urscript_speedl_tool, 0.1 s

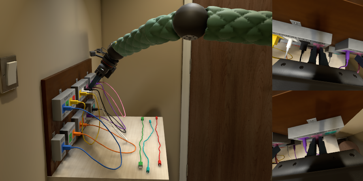R -206 265 1565, -59 81 3, 5 0 100, 9. L -214 264 1409, -59 80 3, 6 0 100, 9. Base. Camera 1300, 0 20 98, 100 0 0

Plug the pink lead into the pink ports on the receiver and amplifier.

speedl(in_tool([-0.009, 0.003, -0.002, 0.00, 0.00, 0.00]), a=5) # right
rq_move(208) # right
speedl(in_tool([0.000, 0.000, 0.000, 0.00, 0.00, 0.00]), a=5) # left
rq_move(208) # left
set_base([0.003, 0.000, 0.00])
